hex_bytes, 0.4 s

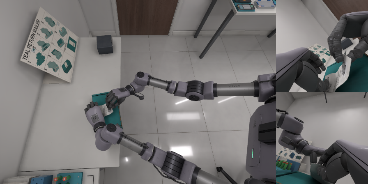R -131 752 234, -60 44 -67, -52 -85 -10, 0, tips 15 41 122, 21 55 124, 5 54 124, -11 49 120, -30 58 109. L -213 773 235, -27 81 51, 38 58 -72, 25, tips 16 -29 123, 22 -69 125, 5 -69 125, -13 -70 121, -33 -70 109. Base. Camera 1667, 3 91 40, 100 -3 0

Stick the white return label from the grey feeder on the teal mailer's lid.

8008008008008008009698066E181380989A80B80089280D7ED8D38117EB88280D80080080080080080066E7F08367FD800800800800800800800800800800800800800800800
